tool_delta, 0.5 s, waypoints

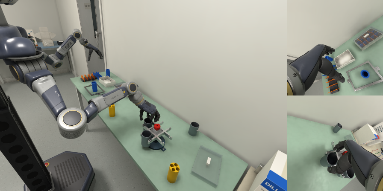R 58 531 621, 1 100 0, 100 -1 -2, 67, tips 15 5 125, 24 87 126, 6 87 126, -10 40 59, -21 39 53. L -418 365 1221, 0 100 0, -78 0 -63, 96, tips 15 12 123, 21 -106 124, 4 -106 125, -13 -107 122, -28 -104 102. Base. Camera 657, 3 51 86, 100 -5 0

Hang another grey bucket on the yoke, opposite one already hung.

R556437460500500470504t500498500i500502500m500503500r500500506l501500505 L500500500501500500500 B500500500
